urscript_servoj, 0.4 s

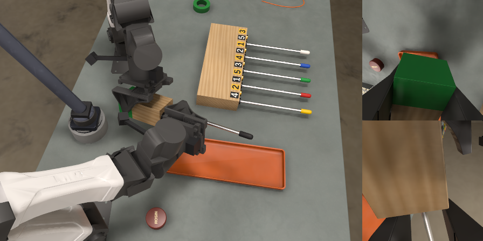R joints 37 -27 156 -18 68 70, 260 -23 144, 47 82 -32, -3 38 92, 42. L joints 68 -9 115 50 85 42, 132 8 121, 7 -40 -91, 45 83 -33, 60. Camera 270 -436 781, -2 52 -85, 100 4 1
servoj([0.6436, -0.4773, 2.7194, -0.3165, 1.1911, 1.2162]) # right
rq_move(113) # right
servoj([1.1793, -0.1546, 2.0078, 0.8785, 1.4824, 0.7400]) # left
rq_move(52) # left

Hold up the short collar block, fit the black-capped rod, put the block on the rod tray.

servoj([0.4973, -0.7249, 2.7410, -0.0578, 1.0490, 1.1509]) # right
rq_move(86) # left
